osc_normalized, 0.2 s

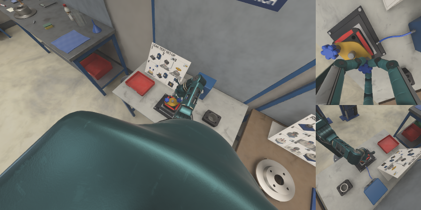R 514 103 176, 1 1 -100, 41 -91 -1, 19, tips 0 -16 150, 6 4 146, -26 15 154. Base. Camera 87 34 903, 36 23 -90, 53 -85 0

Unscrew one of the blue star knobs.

[0.001, 0.001, -0.005, 0.000, -0.001, -0.004, 0.99, 0.000, -0.083, 0.063, 0.066, 0.042, 0.073, -0.122, 0.071, 0.135, 0.000, 0.000, -0.001]
